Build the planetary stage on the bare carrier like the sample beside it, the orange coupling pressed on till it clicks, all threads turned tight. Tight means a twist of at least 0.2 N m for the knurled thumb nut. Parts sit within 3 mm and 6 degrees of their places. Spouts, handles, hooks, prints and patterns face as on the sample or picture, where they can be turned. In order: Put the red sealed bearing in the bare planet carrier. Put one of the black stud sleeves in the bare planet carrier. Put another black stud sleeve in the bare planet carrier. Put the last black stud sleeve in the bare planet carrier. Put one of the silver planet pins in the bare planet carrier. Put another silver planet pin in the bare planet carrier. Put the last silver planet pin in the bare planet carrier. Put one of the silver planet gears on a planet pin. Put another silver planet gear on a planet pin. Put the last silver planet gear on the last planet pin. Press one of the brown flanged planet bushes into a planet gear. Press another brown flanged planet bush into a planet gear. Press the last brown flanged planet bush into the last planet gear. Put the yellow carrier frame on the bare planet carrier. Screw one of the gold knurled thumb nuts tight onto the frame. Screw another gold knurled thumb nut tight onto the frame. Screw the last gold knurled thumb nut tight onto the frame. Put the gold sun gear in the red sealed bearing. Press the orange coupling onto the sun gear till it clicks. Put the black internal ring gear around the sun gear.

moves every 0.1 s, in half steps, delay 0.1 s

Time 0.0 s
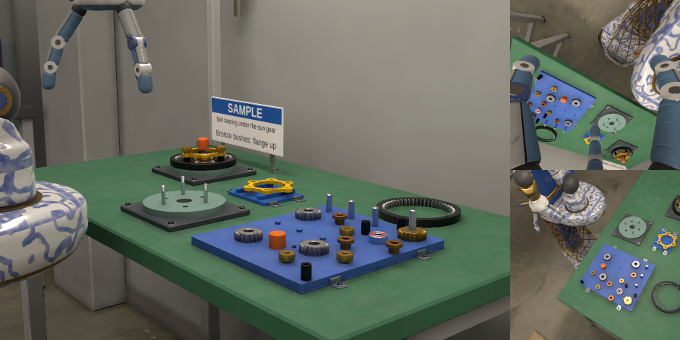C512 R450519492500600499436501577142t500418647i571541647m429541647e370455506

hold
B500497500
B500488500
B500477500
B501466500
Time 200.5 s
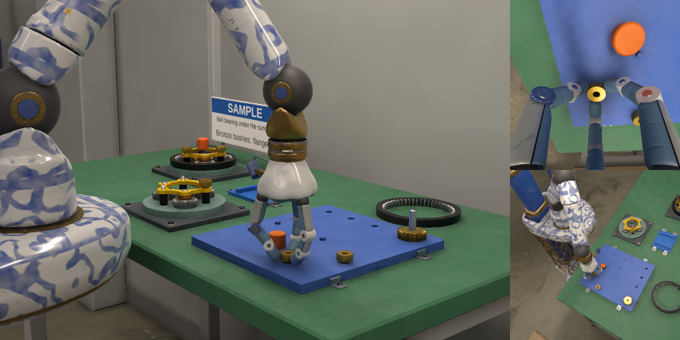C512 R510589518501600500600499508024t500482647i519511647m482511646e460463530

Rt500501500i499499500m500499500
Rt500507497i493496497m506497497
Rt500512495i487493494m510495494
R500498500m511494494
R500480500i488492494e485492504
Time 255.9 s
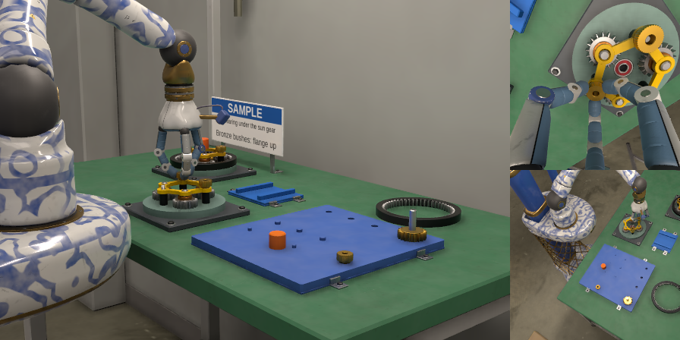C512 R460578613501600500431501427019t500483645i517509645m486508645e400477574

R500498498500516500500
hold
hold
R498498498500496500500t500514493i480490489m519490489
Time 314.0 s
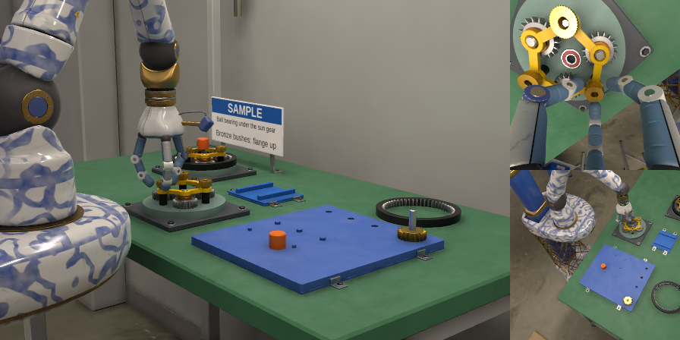C512 R453578594500600501442500418034t500475647i522513647m479512647e440456540

hold
R500498500
Rt500503500i496498500m502498500
R500500500500506500500t500506500i495497500m504497500
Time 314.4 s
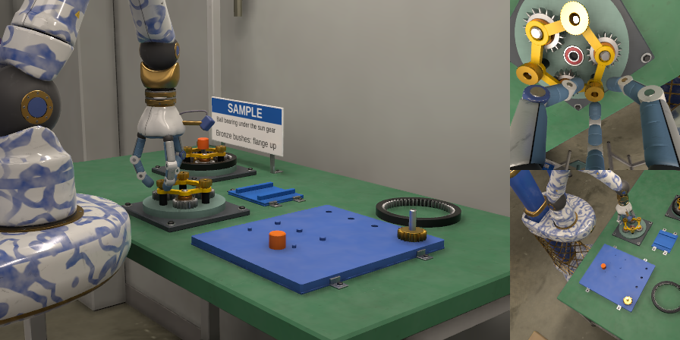C512 R453578594500600501444500417034t500475647i522513647m479512647e441456540

R500500500500512500500i495497500
R500500500500522500500t500506500i494497500m505498500
R500500500500538500500t500501500i497498500m505498500
R500500498500568500500i499500499m505498500
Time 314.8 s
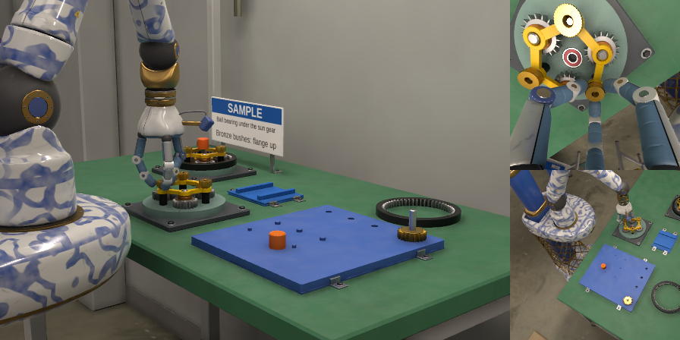C512 R453578594500600501435501424023t500480647i518510648m483510647e440456540

R498500498498598500500t500506498i493497497m504497498
R500500500498612502500t500513495i485493493m511493494
R500500500500616502500t500519491i479489488m517488488
R500498500500616500500t500519490i479488487m518487487
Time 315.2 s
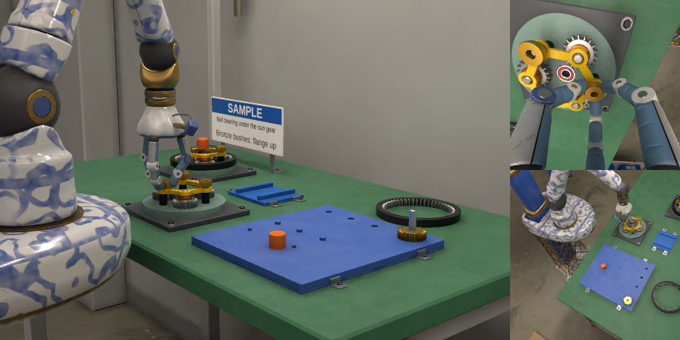C512 R453578594499600501401500483021t500481647i516509647m485510647e437455541

R500498500498616500500
R500498500498616502500t500518491i480487488
R500498500500616502500m518486488
R500498500500616500500
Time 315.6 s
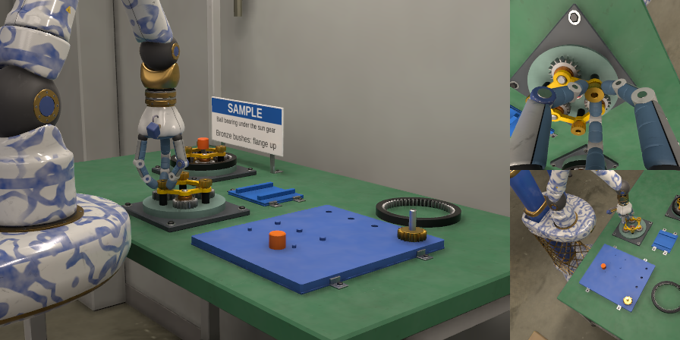C512 R453578594499600501421499562020t500482647i515509647m485510646e433455543

R500498500500616500500
R500498498500618502500
R500498498500618502500e472500513
R498498498498616502500
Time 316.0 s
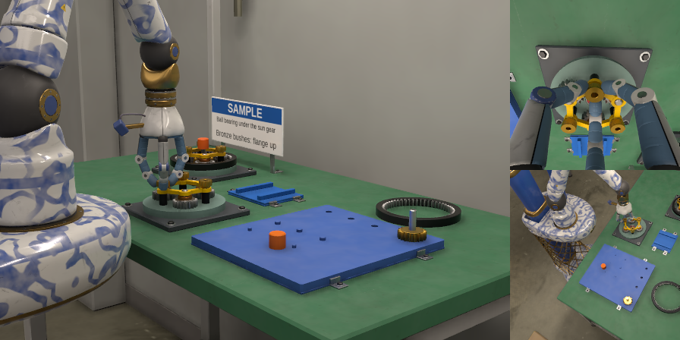C512 R453578594500600501494499600020t500482647i515509647m485510646e429455545

R498498500498616500500
R498498498498616500500
R498498498500616500500i481486488m518485488
R498498498500616502500
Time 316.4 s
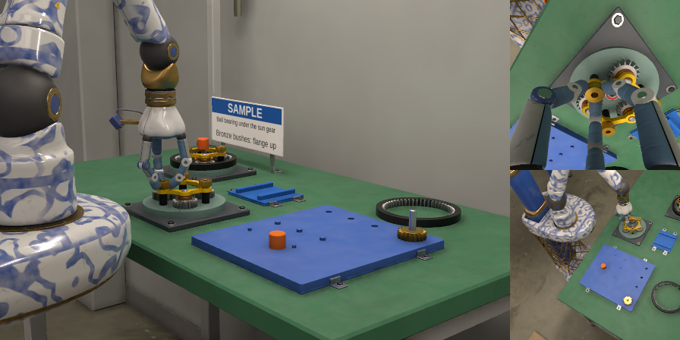C512 R453578594500600501569500572020t500482647i515510647m485510646e423455548

R498498500500616502500
R498498500498616502500
R498498500498616500500
R498498500500616500500
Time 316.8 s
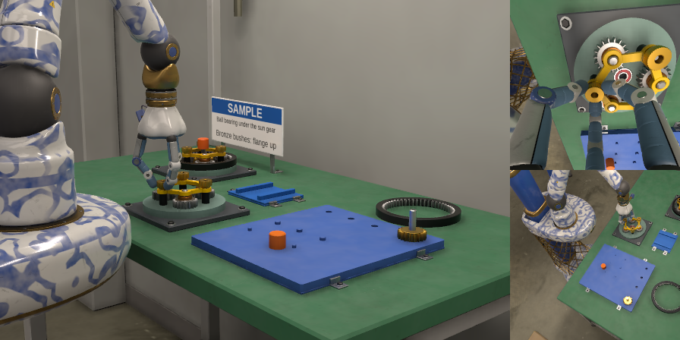C512 R453579594500600500600501497020t500482647i515509647m485509646e419456550

R498498500500616500500
R498498500500616502500e466510516
R498498500500616502500
R498498500500616500500
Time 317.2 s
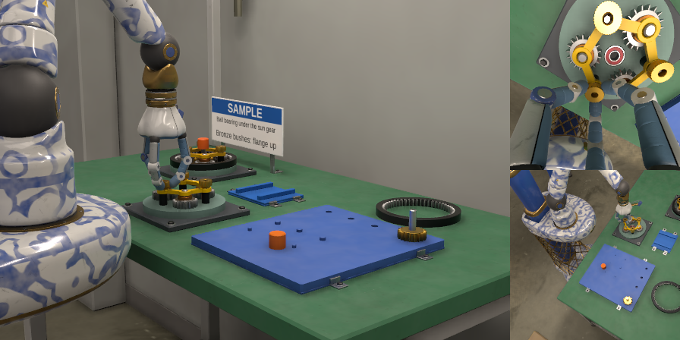C512 R453579594499600501565501424020t500482647i515509647m485509646e413457553

R498498502498608500500i482485488m518484488
R500498502498568500500
R500496502500526500500
hold
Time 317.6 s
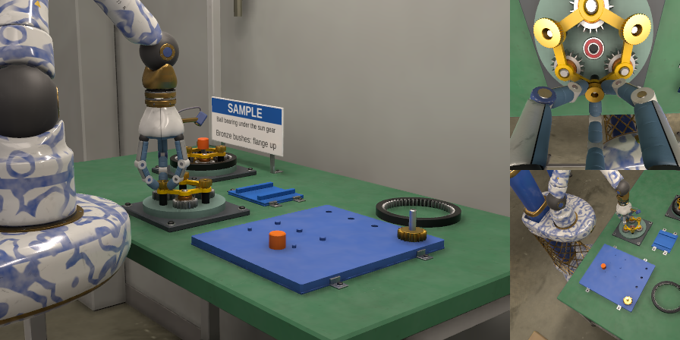C512 R453579594500600500509500400020t500482647i515509647m485509646e407460557

hold
R500498502500494500500t500514494i486489492m514488491
R500498502500488500500t500505498i495496497m505496497
R500498502500470500500t500499500i501500500m499500500
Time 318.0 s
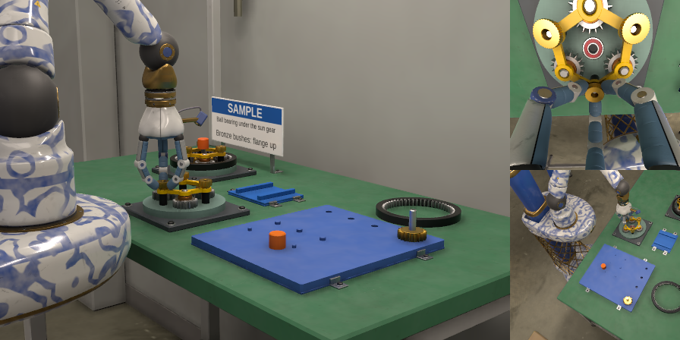C512 R453579594500600501510501401020t500481647i515509647m485509646e407460556

R500498502500450500500t500499500i501500500m499500500
R500498500500422500500t500498500i502500500m499500500
R500498500500398500500t500498500m499501500
R500500500502386500500t500495499i505502499m496503499
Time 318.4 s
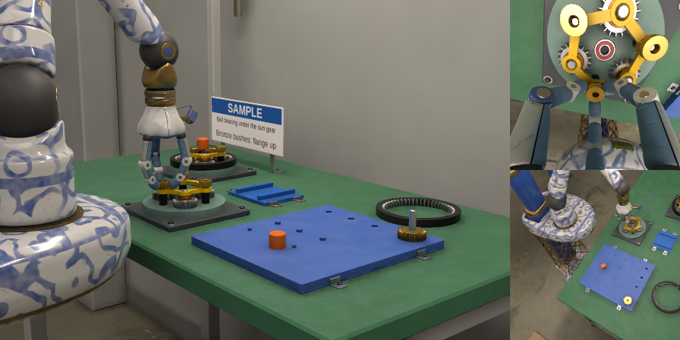C512 R453578594500600500559500419026t500479647i518511647m482510647e411458554

R500500500502384500500i505502499
R500500500500384500500t500497500i503502500m497502500
R500498500500384498500
R500498500500386498500
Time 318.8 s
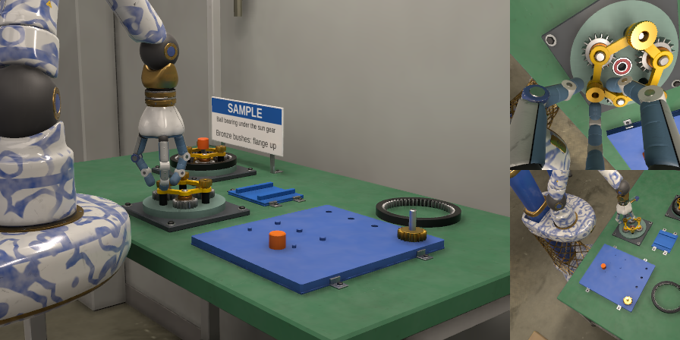C512 R453578594500600500598500479034t500475647i522513647m479513646e416457551

R500500498500386500500
R500500500500386500500i500499500
R500500500500384500500
R498500500500384500500e517498492
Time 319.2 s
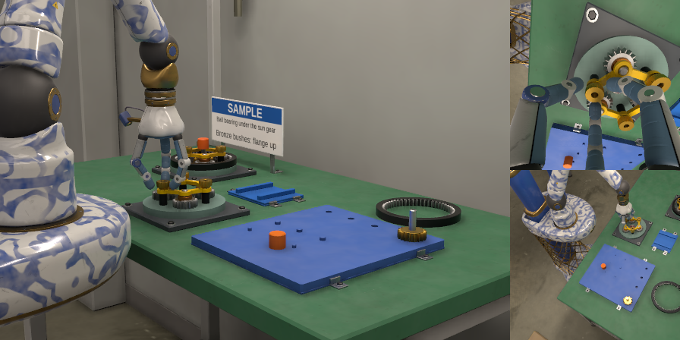C512 R453578594500600501575499566034t500474647i522513647m478513647e423455548

R500500500500386500500
R500498500502386500500
R500498500502384500500
R500500498500384500500
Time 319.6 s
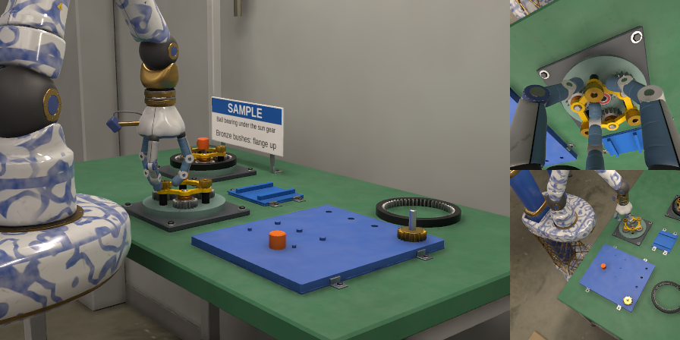C512 R453578594500600501503499600034t500474647i522512647m478513647e427455546

R500500500500384498500
R500500500500386498500
R500498500500386500500
R500500500500386500500
